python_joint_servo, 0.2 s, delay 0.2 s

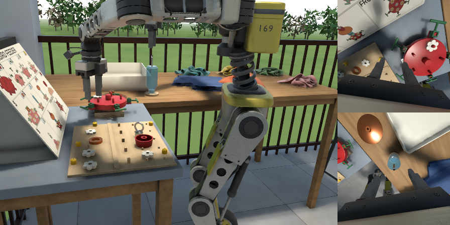R joints 128 61 -123 121 -74 83 -127, 368 -258 1047, 0 0 -100, 0 -100 0, 76. L joints 90 31 -107 82 -87 73 32, 508 159 904, 0 0 -100, -32 -95 0, 47. Torso joints 445. Base. Camera 157 1058 1163, 9 -94 -32, -99 -10 3
right.servo_j([2.236, 1.073, -2.145, 2.105, -1.297, 1.443, -2.217])
right.gripper.move(0.076)
left.servo_j([1.578, 0.539, -1.869, 1.423, -1.521, 1.277, 0.551])
left.gripper.move(0.047)
torso.move(0.445)
base.move(0.000, 0.000, 0.000)

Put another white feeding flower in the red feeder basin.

right.servo_j([2.235, 1.072, -2.145, 2.104, -1.298, 1.443, -2.216])
left.servo_j([1.593, 0.799, -1.937, 1.548, -1.544, 1.222, 0.467])
